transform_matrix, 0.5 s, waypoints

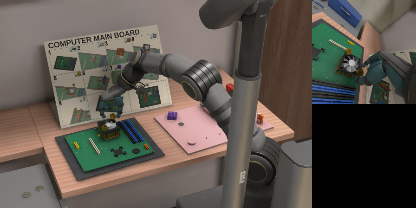R 535 256 944, 0 0 -100, 33 94 0, 21, tips 13 16 104, 12 62 106, 6 37 62. Base. Camera -779 674 1831, 78 -34 -52, -40 -92 1
matrix: -0.943 0.333 -0.005 0.535 0.333 0.943 -0.003 0.256 0.004 -0.005 -1.000 0.944; gripper: 0.021; thumb: 0.013 0.016 0.104; index: 0.012 0.062 0.106; middle: 0.006 0.037 0.062
base: 0.000 0.000 0.000

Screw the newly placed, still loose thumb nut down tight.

matrix: -0.943 0.332 -0.005 0.533 0.332 0.943 -0.003 0.281 0.004 -0.005 -1.000 0.945; gripper: 0.011; thumb: 0.013 0.017 0.105; index: 0.012 0.063 0.106
